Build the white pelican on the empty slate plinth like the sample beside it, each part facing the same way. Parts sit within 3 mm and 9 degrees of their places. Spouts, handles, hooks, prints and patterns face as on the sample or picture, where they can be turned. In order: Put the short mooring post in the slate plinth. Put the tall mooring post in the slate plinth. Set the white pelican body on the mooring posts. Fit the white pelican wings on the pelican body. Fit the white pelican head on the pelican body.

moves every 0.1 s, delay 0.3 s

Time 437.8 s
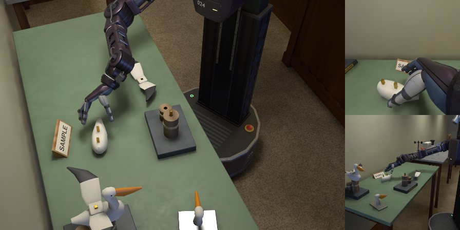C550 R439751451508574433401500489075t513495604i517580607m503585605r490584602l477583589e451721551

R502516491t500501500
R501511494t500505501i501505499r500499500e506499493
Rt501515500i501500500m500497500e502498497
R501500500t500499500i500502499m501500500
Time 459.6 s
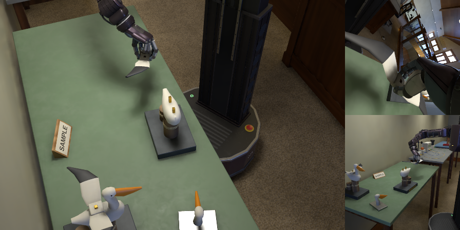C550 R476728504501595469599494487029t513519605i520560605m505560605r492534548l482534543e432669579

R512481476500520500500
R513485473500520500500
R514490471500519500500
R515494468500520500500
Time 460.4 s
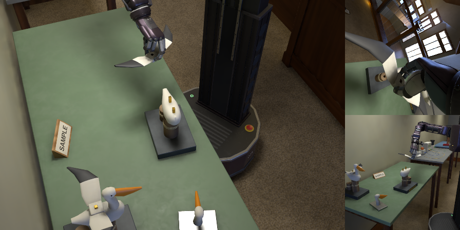C550 R483711487486595472579494439029t513519605i520560605m505560605r492534548l482534543e438649563

R516500465500521500500
R516500465499520500500
R517500465500520500500
R514503471500517500500
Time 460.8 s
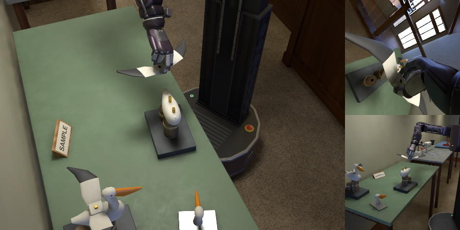C550 R490711473479595478559495420029t513519605i520560605m505560605r492534548l482534543e446651549

R511508479500513501500
R506513488500508501500
R503515495e508509493
R501513499e503507497
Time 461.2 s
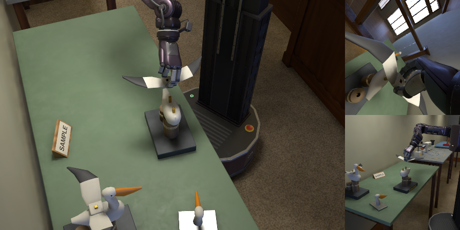C550 R497711457473595485533494406029t513519605i520560605m505560605r492534548l482534543e458655536

Re501503499
hold
hold
hold
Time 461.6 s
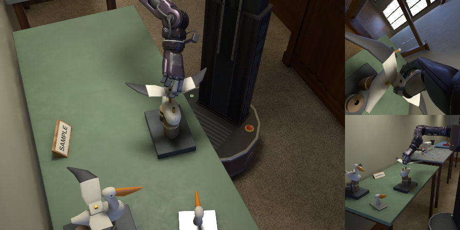C550 R498716454471595487526495404029t513519605i520560605m505560605r492534548l482534543e462658532

R501504501500501499500
R500507502
R500508502
R501507501
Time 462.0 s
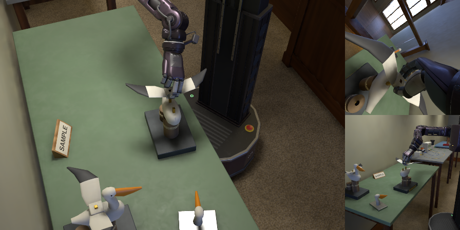C550 R498717454471595487526495404029t513519605i520560605m505560605r492534548l482534543e462659532

R501507500
R501506500
R501504501
hold
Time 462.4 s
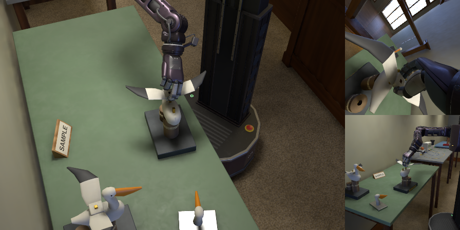C550 R498720454472595487525494403029t513519605i520560605m505560605r492534548l482534543e462661532

hold
hold
R501503500
R501506500m500487496r500501499l500501500
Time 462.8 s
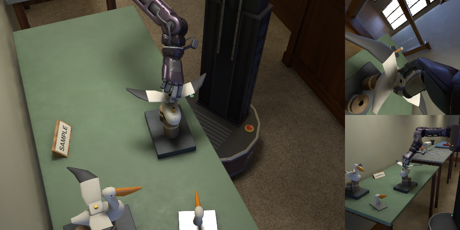C550 R498722454472595487525495403028t513519605i520560605m505560605r492534548l482534543e462662532

R502508500
R501508501
R501505501
hold
hold
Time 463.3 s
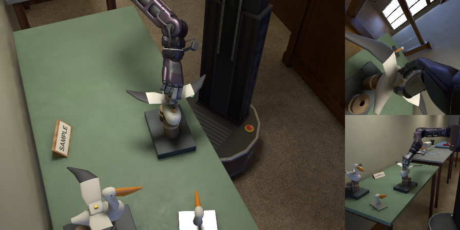C550 R498725454472595487525495403029t513519604i520560605m505560605r492535547l482535543e462664532

Rt502516496i499492498m500493498
Rt500499500i500499500m500499500
Rt500498500i500502500m500502500
Rt500498500i500503500m500503500
Ri500502500
hold
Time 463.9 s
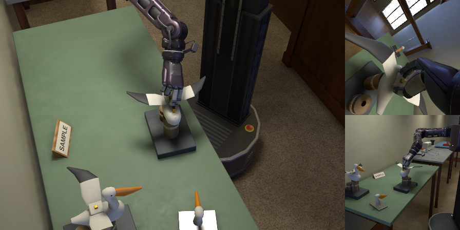C550 R498726454472595487525494403030t513518605i520560605m505561605r492535547l482535543e462665532

R501498500t500495500i500503500m500502500r500500502l500499502
R501497500r500499503l501498503
R501496500t500497500r500499506l500498504
hold
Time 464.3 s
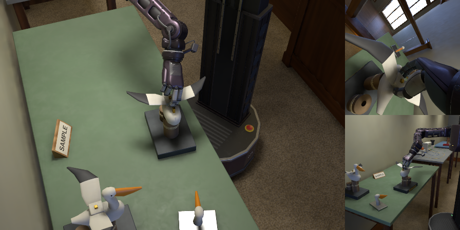C550 R498726454472595487525495403035t513516605i520563605m505564605r492535547l482535543e462665532

Rl500500502
Rr500500502
Rl501500501
R502495501m500501500r500500502l500500501
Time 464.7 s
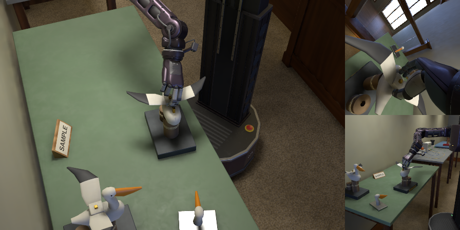C550 R498725454472595487525495403041t512512605i520566605m506566605r492534552l482533547e462664532

R504487502l500500501
R505477502t500499500i500501500m500502500l500500502
R507469503m500501500e501475500
R507464504t500498500i500502500m500501500e500472502
R506467505501498500500m500501500
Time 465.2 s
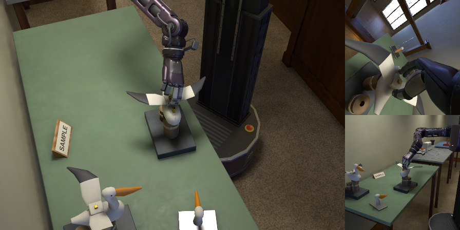C550 R498723454472595487525494403041t512512605i520566605m506566605r492534555l482533549e462663532

R502474507500493501500
R497484509500488502500
R493490511499484503500
R491494513499482503500
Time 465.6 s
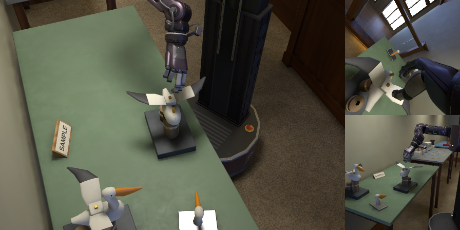C550 R500710455472595487526495404044t512511605i520567605m506568605r492534555l482533550e462653533

R490495513499482503500
R490495513500481503500
R490495512499481503500
R490495512499482502500e487494516
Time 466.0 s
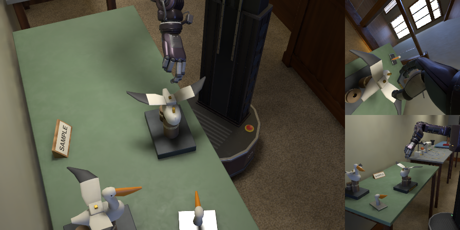C550 R498705459472594480546495411045t512511605i520568605m506568605r492534555l482533550e456650538

R491496511499483502500e489494515
R493496510499486502500
R495497508499489502500
R497498505499492502500
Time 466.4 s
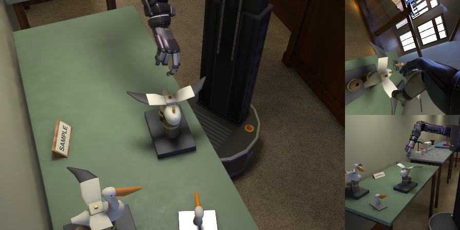C550 R493703464475593472568496427045t512511605i520568605m506568605r492534555l482533550e449648546

R499499503500495501500
hold
R501499500500499500500
hold
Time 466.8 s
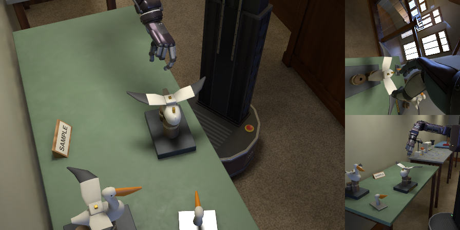C550 R490701467478591466579497439045t512511605i520568605m506568605r492534555l482533550e446648550

hold
hold
B501502500
B504508500
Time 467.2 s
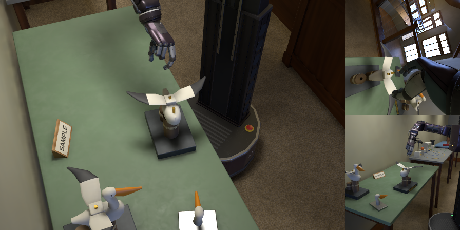C550 R490701467479592466581497441045t512511605i520568605m506568605r492534555l482533550e446648550

R502500500 B509516500
B515526500
B520534500
B524541500
B527547500
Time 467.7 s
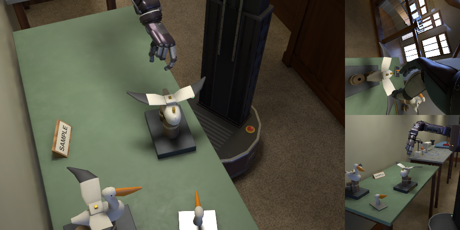C550 R491701465479591465581496441045t512511605i520568605m506568605r492534555l482533550e447648547

B530553501
B532557501
B534560500
B535561500
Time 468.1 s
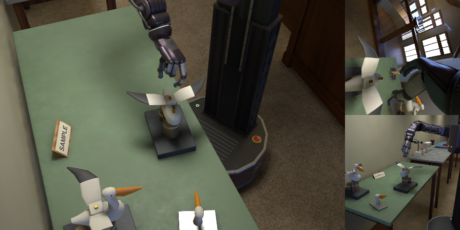C550 R498701447479591466581497441045t512511605i520568605m506568605r492534555l482533550e454648529

B535561500
B535560501
B533558500
B531555500
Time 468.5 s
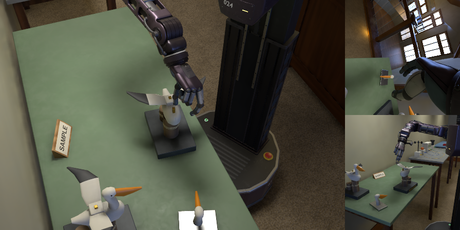C550 R509701420479591466581497441045t512511605i520568605m506568605r492534555l482533550e465648503

B528550500
B526544501
B522537500
B517529500
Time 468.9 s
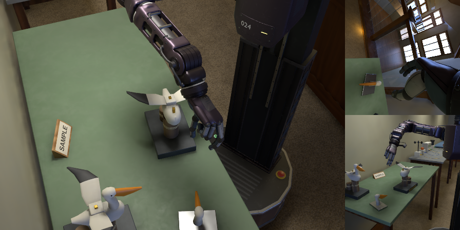C550 R519701397479592466581497441045t512511605i520568605m506568605r492534555l482533550e476648477

B512521500
B507512500
hold
hold
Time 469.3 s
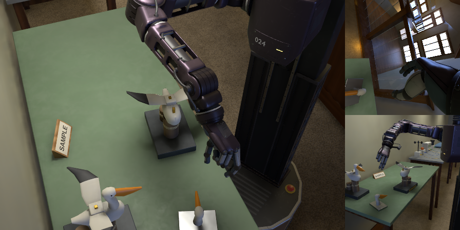C550 R527701376479592466581497441045t512511605i520568605m506568605r492534555l482533550e483648460

hold
hold
hold
hold
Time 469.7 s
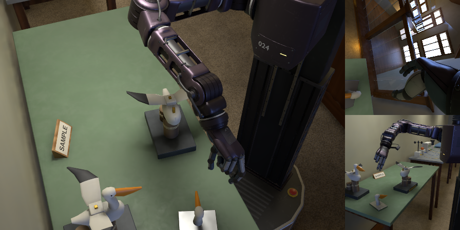C550 R529701373478591466581497441045t512511605i520568605m506568605r492534555l482533550e484648456

hold
hold
R500505502500497500500
R499511503499494501500
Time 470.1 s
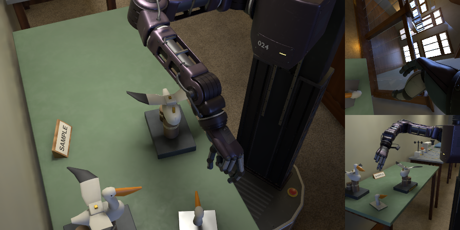C550 R529701373479592466581497441045t512511605i520568605m506568605r492534555l482533550e484648456

R497518504498490501500
R496523506498487502500
R494528508498485502500
R494532509498483502500t500502500i500499500m500499500
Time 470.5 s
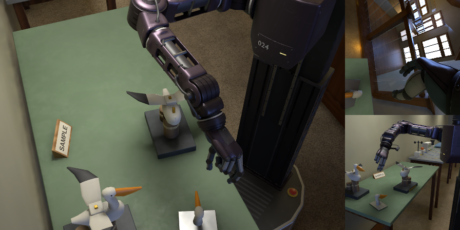C550 R528703374480591465582497443045t512511605i520568605m506568605r492534555l482533550e483650457

R492534510498481502500t500501500
R492534511497481502500t500501500
R491534511497481501500t501507499i500497499m500496499r500500499l500500499
R492533510497482501500t500501500i500499500m500499500r499500500l501500500
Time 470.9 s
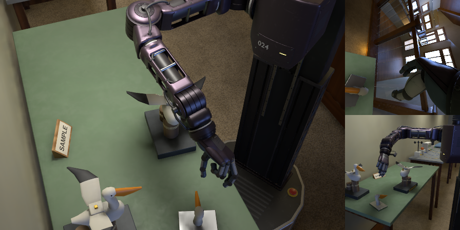C550 R526713376485590459592497460045t512511605i520568605m506568605r492534555l482533550e481662460

R493528509497484502500t501509499i500495500m500495499r500500499l500500499e503524503
R494524508498487502500t500499500i500499500m500499500r500500501l500500501e503517503
R495517506498490501500e502511502
R497512504499493501500i500501500e502509501
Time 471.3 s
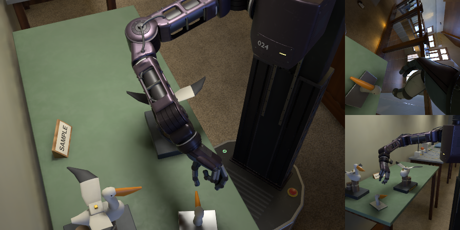C550 R522727380496588453599497486039t513515604i520565605m506565605r492534555l482533550e480677463

R499507503
hold
R501499500500500500500
Rl500500499
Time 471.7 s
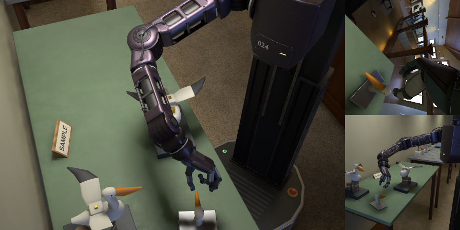C550 R520736383503586450600499504036t513515604i520564605m506564605r492534556l482533550e481683464

hold
R501501500t500501500
R499508499t500506500i500497500m500498500r500500499
R498516498t500501500i500500501m500500501
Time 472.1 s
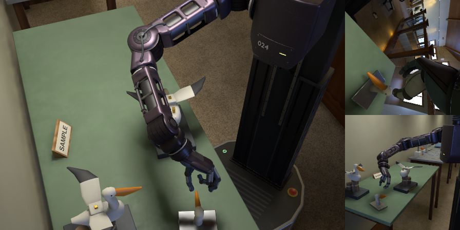C550 R519737384504587450600499505038t513514604i520564605m506564605r492534556l482533550e481683464

R498521496500500501500t500509499i499495500m500496500r500500499
R499523495t500499500i500499500m499500500r500500501
R500524493t500506499i500496499m500496499r500500499
R501523492t500499501i500499500m500499500r500500501
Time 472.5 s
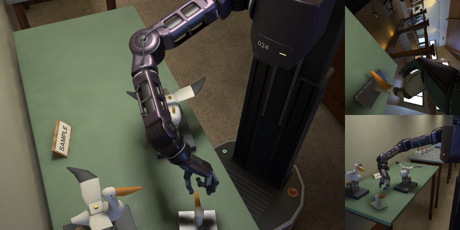C550 R518742383504587450600499505034t513517604i520563606m506563605r492534555l482533550e482685464

R502520493t500499500
R502516495i500501500
R501509497t500498500
hold
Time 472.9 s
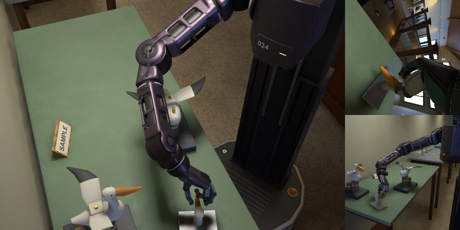C550 R518752380503587450600499505027t513521604i520560605m505560605r492534555l482533550e487692461

hold
Rt500504500i500496500m500495500
hold
Rt500504500i500496500m500495500
Rt500504500i500496500m500495500
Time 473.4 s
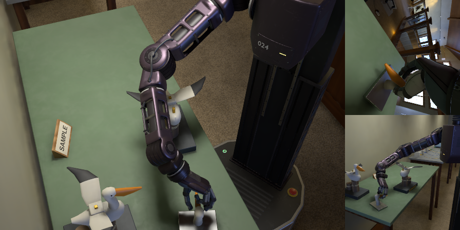C550 R518755379503587450600500505030t513518604i520560605m505560605r492534556l482533550e489694459

Ri500496500m500495500
Rt500503500i500496500m500495500
Rt500503500i500495500m500495500
Rt500504500i500495500
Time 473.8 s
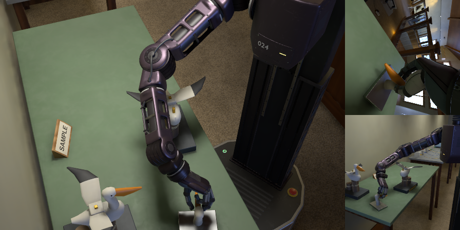C550 R518755379503587450600500505020t513523604i520556605m505554605r492534556l482533550e489694459

Rt499500500i500499500m500499499
Rt501511497i499497498m500494497r500500498
Rt502522491i498492496m499489494l501500498
Rt503528487i498488495m499486493r500500497
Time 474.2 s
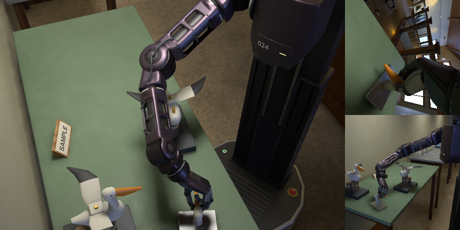C550 R518755379503587450600500505013t513525605i520550605m505550606r492534556l482533550e489694459

Rt503526488
Ri498487495m499485493r500500498l501500498
Rr500500498
Rr500500498l500500498
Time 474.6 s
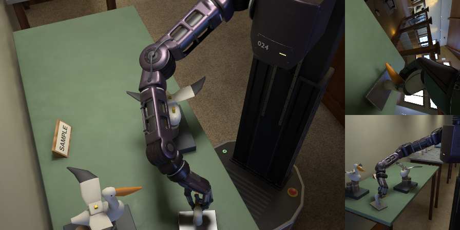C550 R518755379503587450600500505009t513528604i519550604m506549605r492534554l482533548e489694459

hold
R501498500t502526488i499488495r500500498l500500498
R501491500e496492500
R501482500e493486501
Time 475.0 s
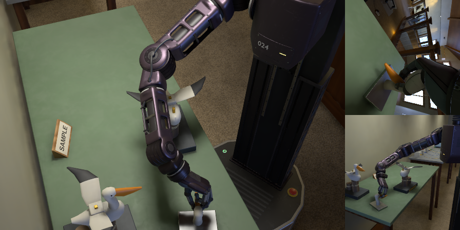C550 R518755379503587450600500505009t514528604i519549604m509549605r492534551l483533546e489694459

R501475500i498489496m496485492r500501498l500501499e491484502
R501472500500501500500e490483504
R500472498500506500500
R497472496500511500500
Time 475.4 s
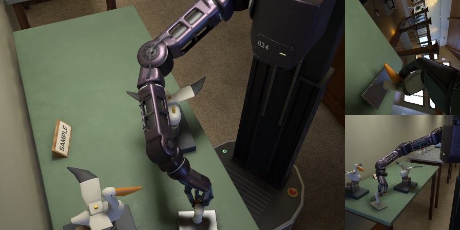C550 R518750379503587450600500505009t513528604i520549604m509549605r492534550l482533544e488692459

R495470495500515500500t503526487m496484491r499501499l500501499
R494467494500517500500
R495466493500518500500
R494466492500519500500t503526488i497488495m503488494r500501499e493465500
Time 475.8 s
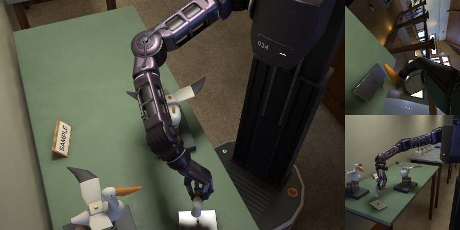C550 R516739378497587450600500495009t513528604i520549605m508549605r492535548l482534544e484684461

R494465492500520500500e495462499
R494465493500520500500e497460499
R494466493500520500500t500526488i499487494e500462498
R494466493500520500500
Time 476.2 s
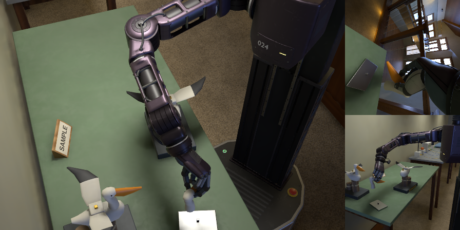C550 R513725375484587453595500469009t515528604i519550605m504547605r491536547l482535543e480673462

R494466492500519500500
R494466492500519500500t499526488i497488495m498487492
R495471493501517500500
R496475495500514500500
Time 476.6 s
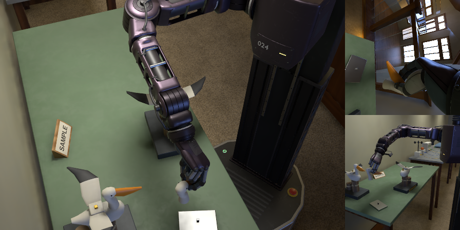C550 R509711372471586459582500443009t516528604i521549605m506548605r492536547l482535543e479657462

R497482496500510500500
R498487497500508500500
R500493498
hold
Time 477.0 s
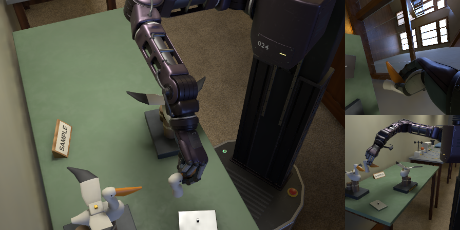C550 R506700369463586466568500427009t515528604i520549605m506548605r492536547l482535543e482647460

hold
Rt499526488m498487493
hold
hold
R502500501
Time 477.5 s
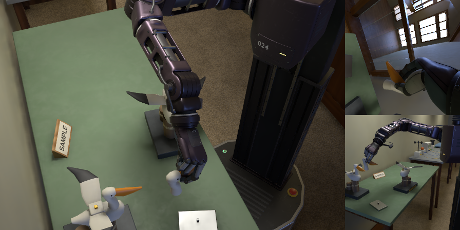C550 R506697369461587468564500423009t515528604i520549605m506548605r492536547l482535543e483645460

hold
hold
hold
Rt499525489 B499501498
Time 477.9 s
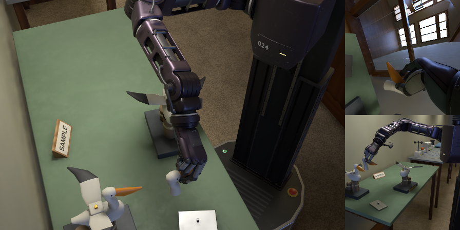C550 R506697369461587468564500423009t513528603i519549605m502548605r492536547l482535543e483645460

B497505491
B495512482
B492519472
B489525462
B487531453
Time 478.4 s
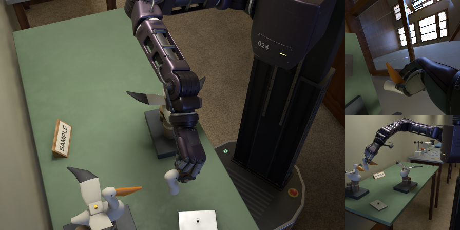C550 R505698370461587469563500422009t512528604i519549605m502548605r492536547l482535543e483645461

B485536445
B483541438
B482544432
B481548427
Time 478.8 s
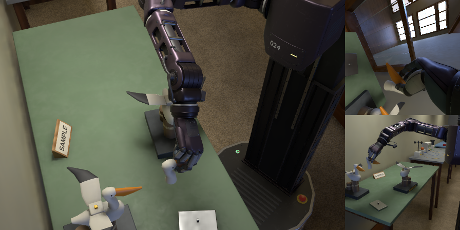C550 R504697376458587473555500416009t512528604i519549605m502548605r492536547l482535543e491645469

B480552422
B479554418
B478555416
Rt499526489m503486493 B478556416
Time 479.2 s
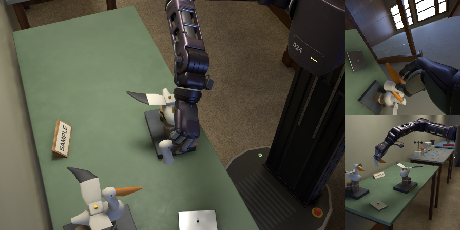C550 R502697391453587483535500406009t512528604i519549605m502548605r492536547l482535543e508645482

B479555417
B479555418
Rt504526488i499491496m495487493 B480552421
Rt509525489i499493497m495485492 B481550425
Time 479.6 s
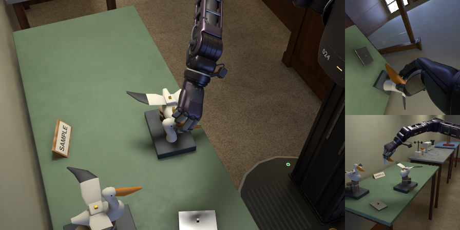C550 R505697407450587495511500401009t510528604i519548604m507549605r492536547l482535543e532645494

B482546430
Rt512524490m500482490 B483542437
B484537443
Rt509525489i498489496 B486532451
